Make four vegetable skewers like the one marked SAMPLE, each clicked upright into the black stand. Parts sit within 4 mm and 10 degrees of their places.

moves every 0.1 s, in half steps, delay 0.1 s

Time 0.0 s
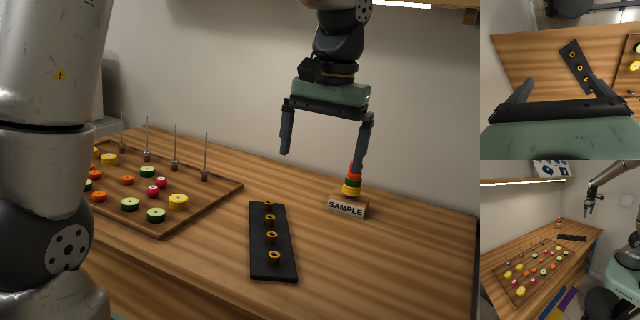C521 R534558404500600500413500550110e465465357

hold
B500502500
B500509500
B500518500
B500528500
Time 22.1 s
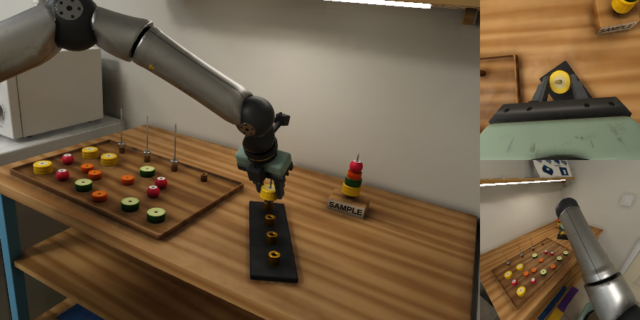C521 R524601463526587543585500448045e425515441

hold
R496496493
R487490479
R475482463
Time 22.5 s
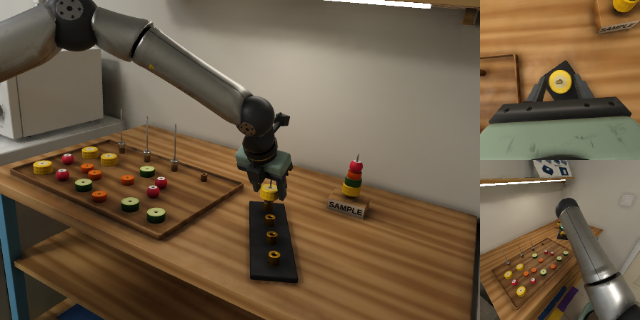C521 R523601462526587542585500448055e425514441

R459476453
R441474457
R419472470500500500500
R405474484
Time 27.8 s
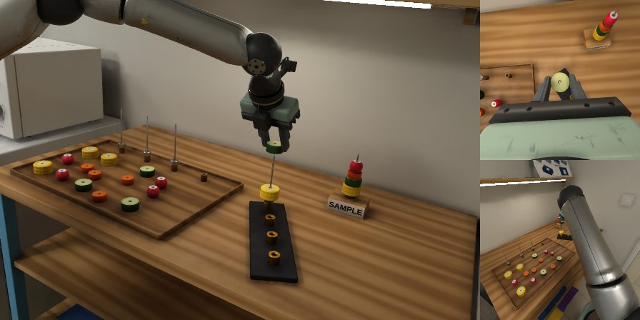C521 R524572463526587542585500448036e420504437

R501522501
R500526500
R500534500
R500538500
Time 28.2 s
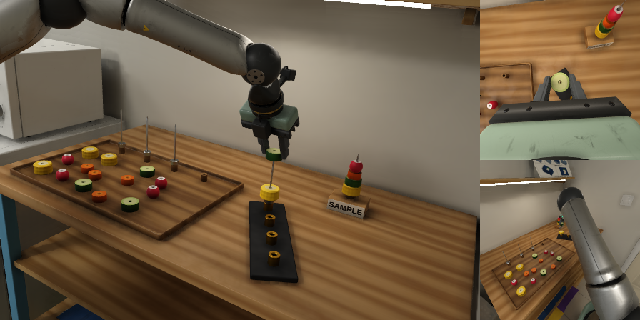C521 R524578463526587542585500448036e421505438

R500540500
R500540500e506516508
R500542500e507518510
R500540500
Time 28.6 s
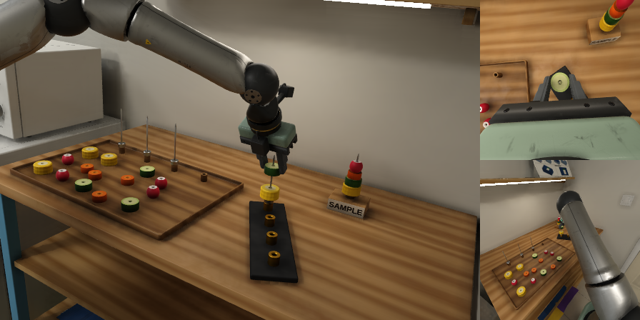C521 R524586463526587542585500448036e422508439

R500536500
R500530500
R500518500
R500510500
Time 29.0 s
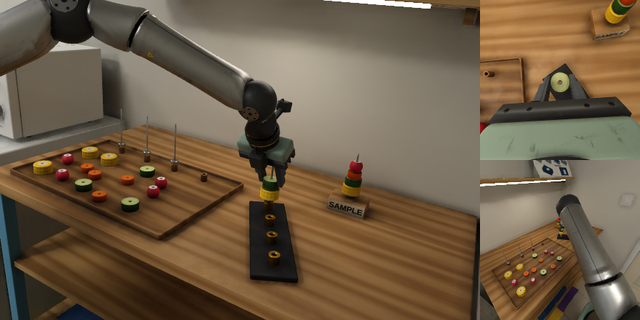C521 R524594463526587542585500448036e424511440

hold
hold
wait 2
R500502500500500500516
hold
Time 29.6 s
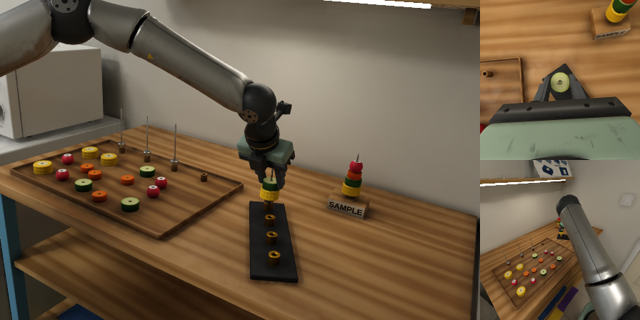C521 R524595463526587543585500448036e424512440

hold
hold
R496494493
R487486482
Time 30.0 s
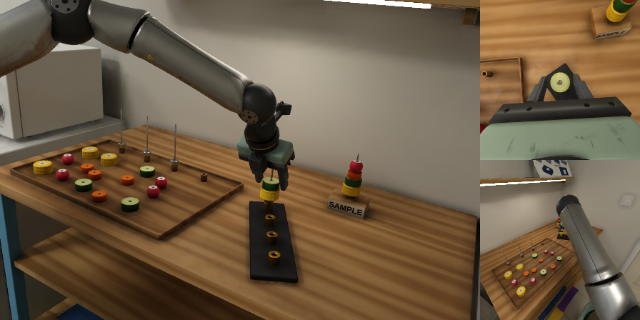C521 R524595463526587543585500448052e424512440

R470476476
R449470477500498500500
R425476490500494500500
R409488508500490500500
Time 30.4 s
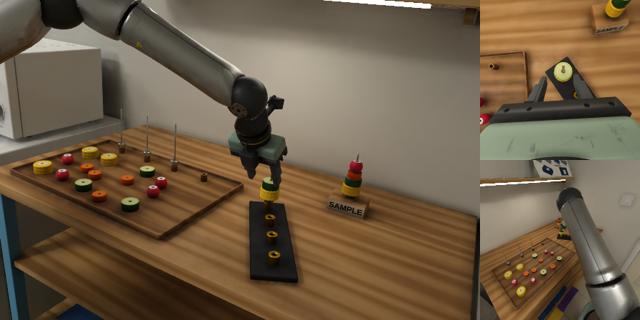C521 R519591459526586543585500448052e419504438

R401498528499486501500
R398504537499484501500e442454510
R398506539500482500500e445460507
R400506538501482501500
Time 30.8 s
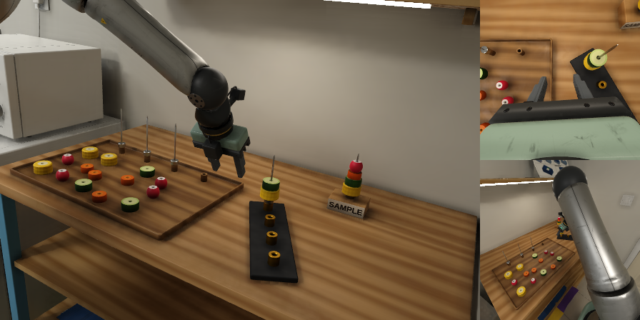C521 R496589463522586545590499457052e406491439

R401506539500482503500
R400506541499482501500
R400506541499482501496
R400506538500482500500
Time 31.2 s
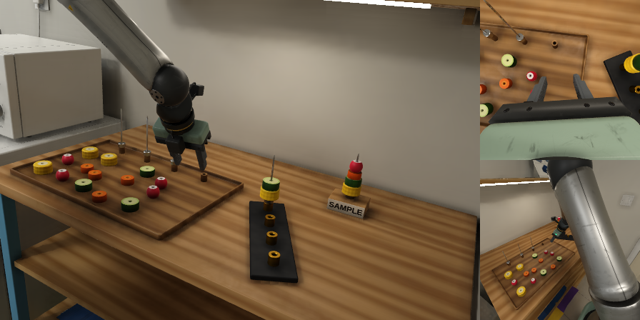C521 R477590471516586548595500468052e395483438

R401506539500482500500
R401506539499484501500
R407508537499488501500
R415514534
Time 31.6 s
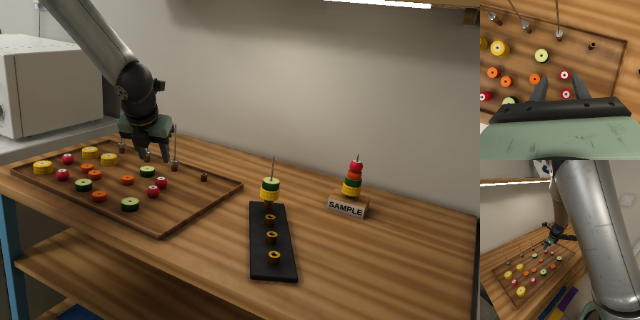C521 R452592481509587549598500482048e384477436

R435522525501498501500
R458530517501498501500
R479530507
R492522503
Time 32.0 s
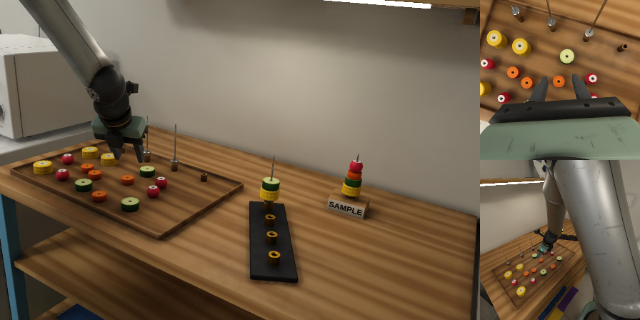C521 R438596486508586550599500485048e380475436

R497512500
R500506500
hold
hold
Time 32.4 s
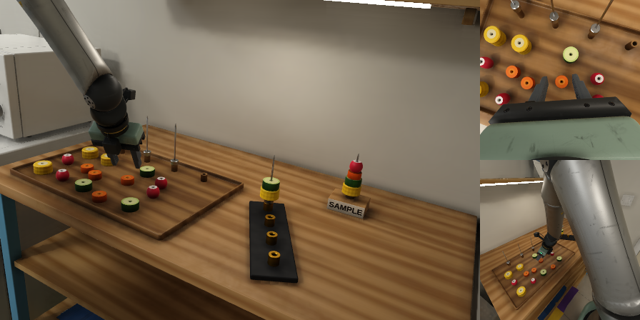C521 R436600487507587550599500485048e382476437

hold
R503518500e506510517
R503538500
R501544501
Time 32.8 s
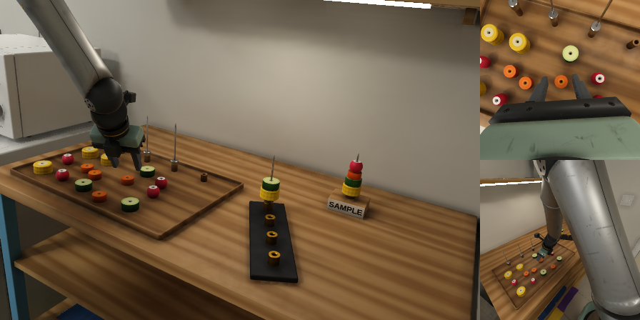C521 R436603487507587550599500485048e382477439

R500536500
R500526500
R500514500500500500460
R499506499500500500460
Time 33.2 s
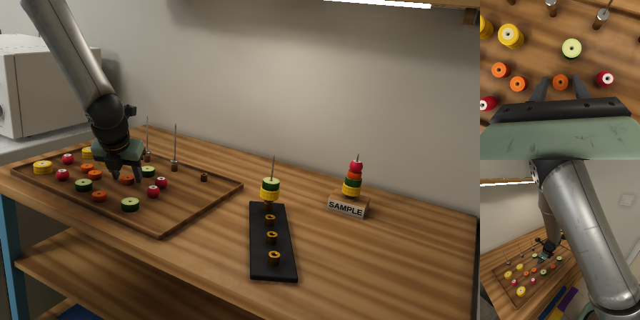C521 R436610487507587550599500485047e386482444

R500502500500500500468
R500502500
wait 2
R500488500
R503470500
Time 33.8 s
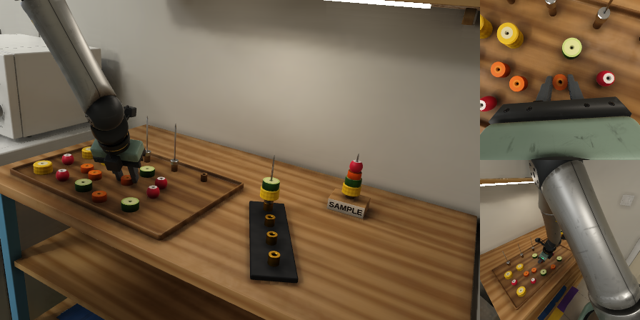C521 R436610487507586550599500485030e387482444

R516450496500502500500
R533438490
R555436485500506500500
R576442480500512500500
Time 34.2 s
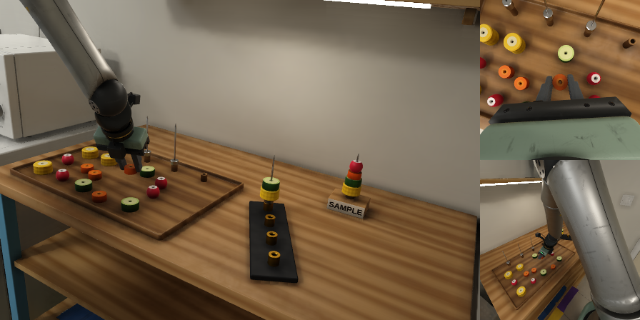C521 R439602486508587550599500485030e383478439

R591450478500514500500
R595458473500514500500
R596462475500516500500
R598462473500518500500
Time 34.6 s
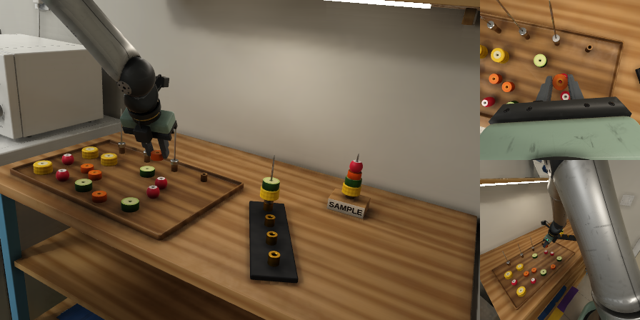C521 R459589481512587549597500475030e386478437

R596462475500518497500
R598464473500518497500
R598466473500518500500e538528516
R598468473500516500500e542534514
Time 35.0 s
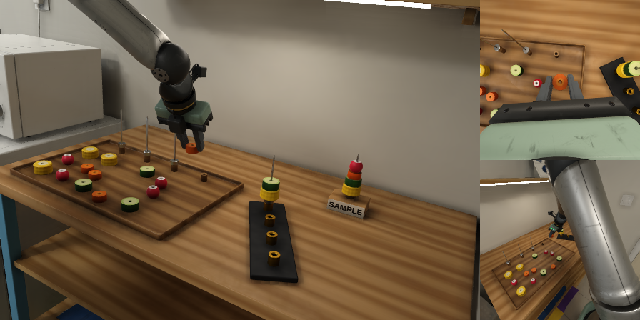C521 R480580475519587546593500462030e393482438

R598472473501514499500
R599476472501514499500
R602482472500512500500
R599488475500510500500
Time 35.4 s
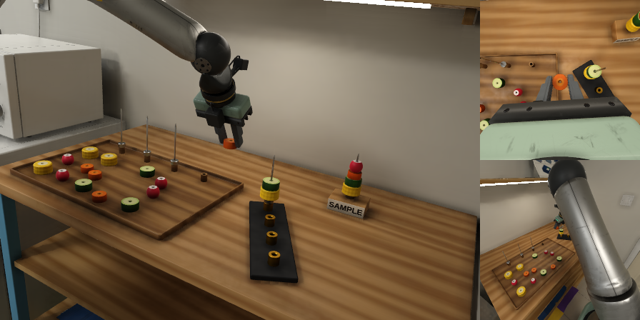C521 R502574469524587544588500452030e404490440

R585494478
R564498482
R542502489
R524502493
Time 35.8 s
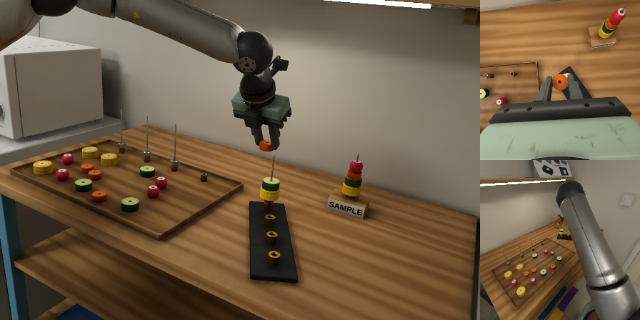C521 R521572464525587542585501448030e417501438

hold
R503498500
hold
hold
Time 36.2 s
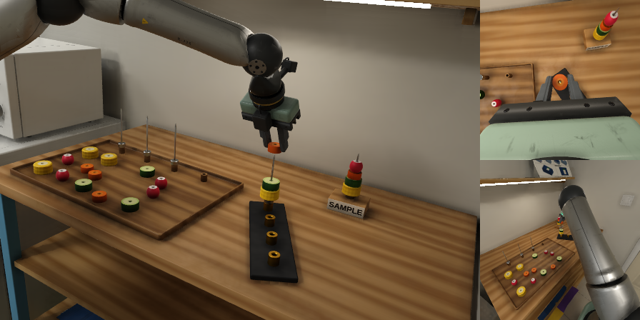C521 R524572463526587543585500448030e420504437

R500506500
R500514500
R500522500
R500528500
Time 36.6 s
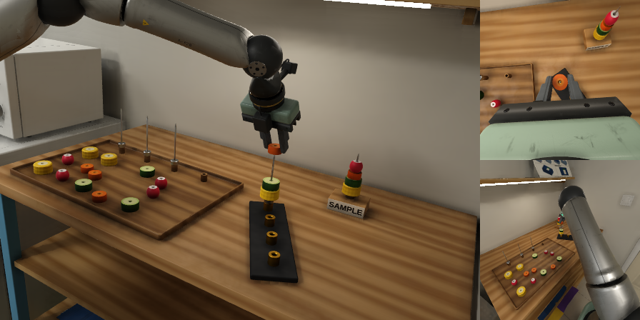C521 R524574463526587543585500448030e420504437

R501534501
R500538500
R500540500
R500540500
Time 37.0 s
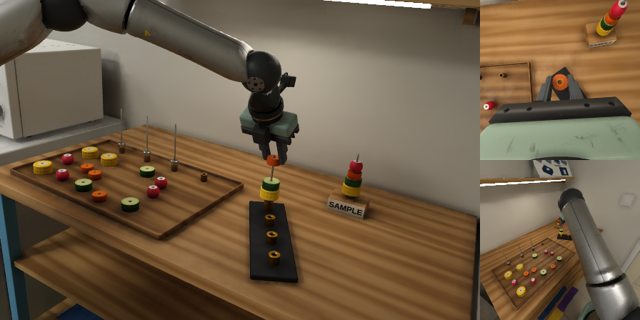C521 R524581463526587543585500448030e422506437

R500536500
R500530500e503512508
R500520500
R500512500
